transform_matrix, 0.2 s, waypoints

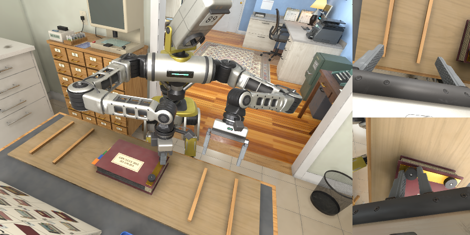R 413 -70 68, 0 0 -100, 100 7 0, 25. L 457 131 128, 40 -18 -90, -42 -91 0, 110. Base. Camera 911 -102 626, -80 11 -59, 7 99 9
right matrix: -0.071 0.997 0.000 0.413 0.997 0.071 -0.001 -0.070 -0.001 0.000 -1.000 0.068; gripper: 0.025
left matrix: 0.815 -0.421 0.398 0.457 -0.378 -0.907 -0.184 0.131 0.438 0.000 -0.899 0.128; gripper: 0.110
base: 0.000 0.000 0.000

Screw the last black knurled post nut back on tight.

right matrix: -0.072 0.997 0.000 0.413 0.997 0.072 -0.001 -0.070 -0.001 0.000 -1.000 0.068; gripper: 0.035
left matrix: 0.816 -0.421 0.397 0.457 -0.378 -0.907 -0.184 0.131 0.438 0.000 -0.899 0.128
